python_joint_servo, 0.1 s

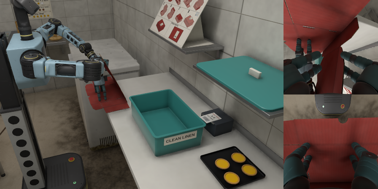R joints 85 24 -103 105 81 -77 -8, 402 -33 865, 1 0 -100, 0 100 0, 102, tips 19 -59 131, 19 59 131, -19 59 131, -19 -60 131. L joints 110 68 -131 125 -89 16 68, 466 119 953, 41 -67 -62, 90 40 17, 40, tips 19 28 112, 19 -29 113, -19 -29 113, -19 29 113. Torso joints 696. Base. Camera 209 -1389 1602, 29 83 -48, 94 -34 -1
right.servo_j([1.491, 0.421, -1.793, 1.831, 1.420, -1.340, -0.133])
right.gripper.move(0.102)
right.move_thumb(0.019, -0.059, 0.131)
right.move_index(0.019, 0.059, 0.131)
right.move_middle(-0.019, 0.059, 0.131)
right.move_ring(-0.019, -0.060, 0.131)
left.servo_j([1.916, 1.181, -2.282, 2.177, -1.554, 0.275, 1.195])
left.gripper.move(0.040)
left.move_thumb(0.019, 0.028, 0.112)
left.move_index(0.019, -0.029, 0.113)
left.move_middle(-0.019, -0.029, 0.113)
left.move_ring(-0.019, 0.029, 0.113)
torso.move(0.696)
base.move(0.000, 0.000, 0.000)

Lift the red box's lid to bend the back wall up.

right.servo_j([1.485, 0.422, -1.796, 1.827, 1.421, -1.334, -0.136])
right.move_index(0.019, 0.059, 0.130)
right.move_middle(-0.019, 0.060, 0.131)
right.move_ring(-0.019, -0.056, 0.132)
left.servo_j([1.895, 1.165, -2.263, 2.175, -1.772, 0.247, 1.453])
left.gripper.move(0.041)
left.move_index(0.019, -0.028, 0.113)
left.move_middle(-0.019, -0.029, 0.114)
left.move_ring(-0.019, 0.028, 0.112)
